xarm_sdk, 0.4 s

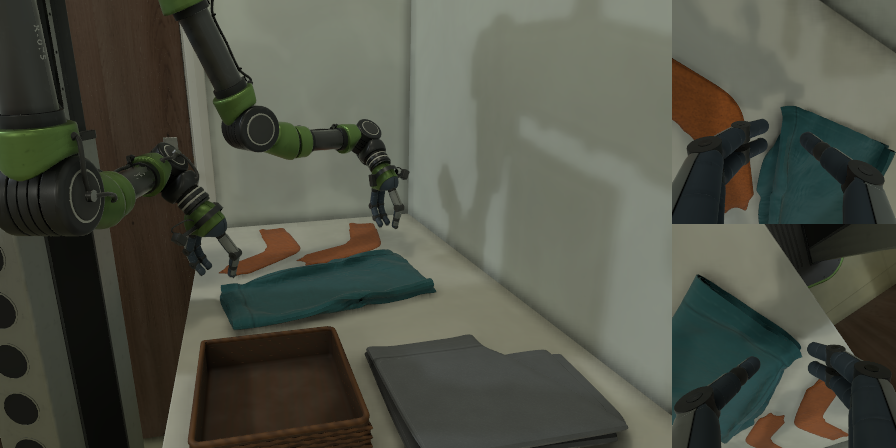R 140 162 89, 5 23 -97, -96 29 2, 51, tips 0 -35 146, 12 33 147, -12 33 147. L 489 502 95, 12 -6 -99, 60 -79 12, 34, tips 0 26 145, 12 -25 146, -12 -25 146. Base. Camera 523 -778 469, -13 95 -28, 99 13 -3
right.set_servo_cartesian([140.5, 162.0, 88.9, 178.7, 13.6, -106.9])
right.set_gripper_position(345)
right.move_thumb(0.0, -34.8, 145.6)
right.move_index(11.5, 33.4, 146.6)
right.move_middle(-11.5, 33.4, 146.6)
left.set_servo_cartesian([488.5, 502.5, 95.3, 173.1, -3.3, 37.8])
left.set_gripper_position(228)
left.move_thumb(0.0, 26.1, 145.3)
left.move_index(11.5, -24.8, 146.3)
left.move_middle(-11.5, -24.9, 146.3)
base.move(0.0, 0.0, 0.0)

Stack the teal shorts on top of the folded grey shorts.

right.set_servo_cartesian([142.2, 160.8, 90.7, 178.5, 13.9, -107.7])
right.set_gripper_position(356)
right.move_thumb(0.0, -35.7, 145.6)
right.move_index(11.5, 34.5, 146.6)
right.move_middle(-11.5, 34.6, 146.7)
left.set_servo_cartesian([487.0, 502.2, 97.5, 173.4, -2.8, 37.5])
left.set_gripper_position(227)
left.move_thumb(0.0, 26.1, 145.2)
left.move_index(11.5, -24.9, 146.3)
left.move_middle(-11.5, -25.0, 146.2)
base.move(-0.1, 0.0, 0.0)
